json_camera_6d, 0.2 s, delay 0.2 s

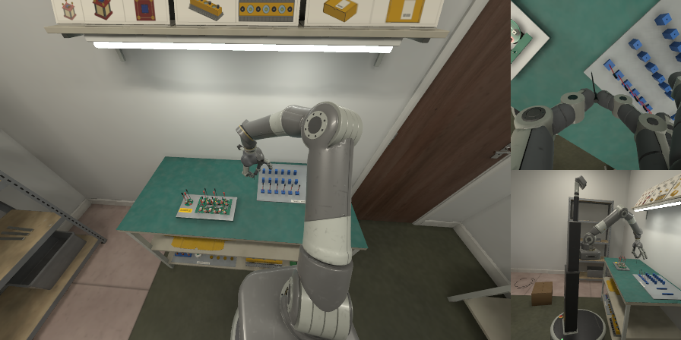R -6 18 928, 9 64 76, 75 -54 37, 0, tips 0 -13 175, 30 97 176, 0 10 177, -30 94 176. Base. Head -7 46. Camera 897, 0 -70 -72
{"arm": {"position": [-0.006, 0.018, 0.928], "rotation": [-0.651, -0.541, 0.532, 0.754, -0.543, 0.370], "gripper": 0.000, "thumb": [0.000, -0.013, 0.175], "index": [0.030, 0.097, 0.176], "middle": [0.000, 0.010, 0.177], "ring": [-0.030, 0.094, 0.176]}, "base": [0.000, 0.000, 0.000], "head": [-0.123, 0.799]}

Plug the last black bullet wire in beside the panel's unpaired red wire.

{"arm": {"position": [-0.099, 0.057, 0.922], "rotation": [-0.450, -0.640, 0.623, 0.888, -0.395, 0.235], "gripper": 0.000, "thumb": [0.000, -0.004, 0.172], "index": [0.030, 0.097, 0.176], "middle": [0.000, -0.005, 0.170], "ring": [-0.030, 0.094, 0.176]}, "base": [0.000, 0.000, 0.000], "head": [-0.124, 0.799]}
